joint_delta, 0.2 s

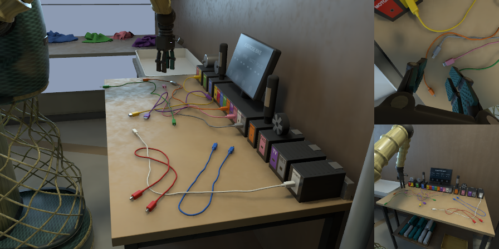R joints 126 -3 41 98 -45 -45 104, 681 141 87, -1 0 -100, -63 -77 0, 54. Torso joints 660. Base. Camera 564 -1401 523, 13 89 -43, 99 -13 2

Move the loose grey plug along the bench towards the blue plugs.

R486498469460526496555500 B500500500
